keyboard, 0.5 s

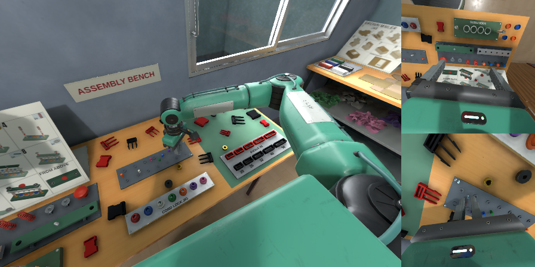R -94 528 389, 1 100 -1, -39 0 -92, 15. L -502 284 54, 1 100 -1, -91 0 -42, 110. Base. Camera 570, 0 74 68, 100 0 0

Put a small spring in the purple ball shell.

R> f4
